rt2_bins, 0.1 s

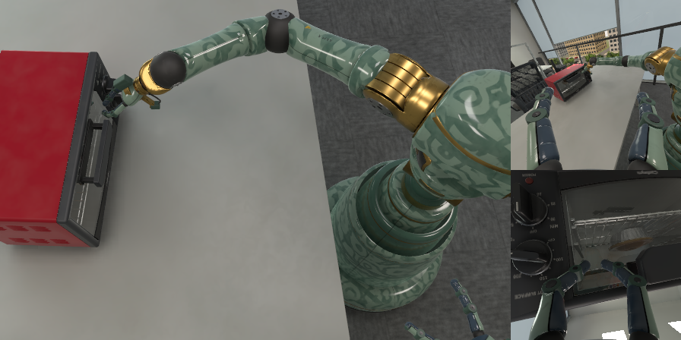R 404 -608 165, 63 -53 -56, 70 71 11, 10, tips 0 -11 96, 0 10 97. L 382 66 386, -21 -97 -7, -93 22 -29, 83, tips 0 50 96, 0 -49 97. Camera 583 -72 1014, -29 -24 -93, -64 77 1

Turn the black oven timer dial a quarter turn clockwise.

0 129 127 128 128 128 128 224 128 128 128 128 128 128 128 128 128 128 128 128 0 128 128 128 128 128 128
